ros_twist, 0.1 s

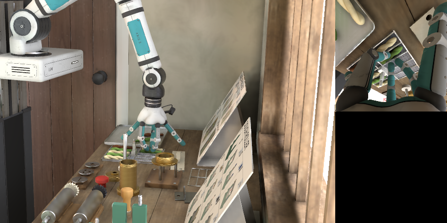R 517 28 850, -3 0 -100, 14 -99 0, 18, tips 0 -17 146, 110 -36 131, 11 14 147, -10 14 146, -110 -35 132. Base. Camera 1112 -1691 1423, -29 93 -24, 95 30 2

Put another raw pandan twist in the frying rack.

twist: {linear: {x: 0.006, y: 0.007, z: -0.016}, angular: {x: -0.04, y: 0.01, z: 0.34}}
gripper: {position: 0.018}
thumb: {thumb_x: 0.000, thumb_y: 0.000, thumb_z: 0.000}
index: {index_x: 0.000, index_y: 0.000, index_z: 0.000}
middle: {middle_x: 0.000, middle_y: 0.000, middle_z: 0.000}
ring: {ring_x: 0.000, ring_y: 0.000, ring_z: 0.000}
little: {little_x: 0.000, little_y: 0.000, little_z: 0.000}
cmd_vel: {linear: {x: 0.000, y: 0.000}, angular: {z: 0.00}}
